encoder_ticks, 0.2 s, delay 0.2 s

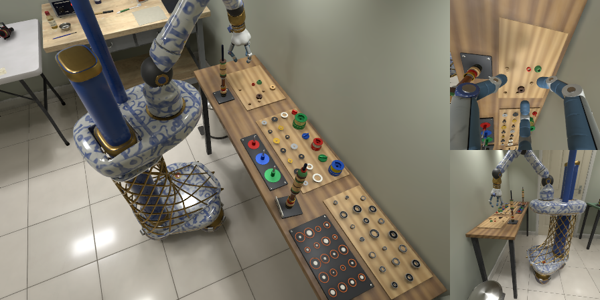R joints 12 36 31 105 -41 43 80, 544 65 954, 15 -12 -98, 78 -59 20, 54, tips 0 -42 147, 27 16 147, -28 16 147. Torso joints 588. Base. Camera -251 -774 1760, 37 46 -81, 77 -63 -1
2179,2455,2398,3246,1586,2538,2963,54,0,-42,147,27,16,147,-28,16,147,588,0,0,2048

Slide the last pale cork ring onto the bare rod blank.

2308,2630,2446,3065,1580,2591,2667,33,0,-29,145,16,9,144,-17,10,144,589,0,0,2048
